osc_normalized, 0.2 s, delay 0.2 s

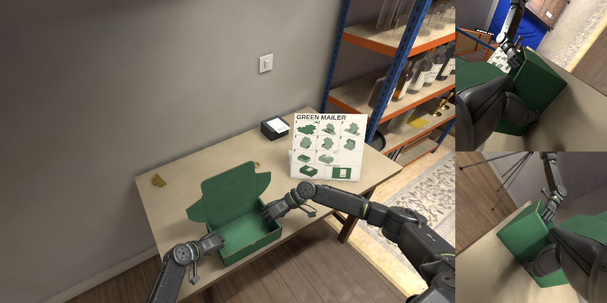R 552 -152 801, 28 23 -93, -1 97 24, 7, tips 12 30 103, 18 48 104, 4 51 104, -10 51 102, -24 54 92. L 558 77 800, 27 -26 -93, 3 97 -26, 6, tips 11 -28 104, 17 -46 104, 3 -48 104, -11 -49 102, -24 -53 92. Base. Camera 145 184 1672, 67 -30 -68, -47 -88 -8

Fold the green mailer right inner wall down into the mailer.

[-0.001, 0.004, -0.015, 0.000, 0.000, 0.000, 0.99, -0.001, -0.007, 0.001, 0.000, 0.000, 0.000, 0.000, 0.000, 0.000, 0.000, 0.000, 0.000, 0.000, 0.000, 0.000, -0.002, 0.000, 0.002, 0.000, 0.000, 0.000, 1.00, 0.000, 0.000, 0.000, 0.000, 0.000, 0.000, 0.000, 0.000, 0.000, 0.000, 0.000, 0.000, 0.000, 0.000, 0.000, 0.000, 0.000, 0.000]
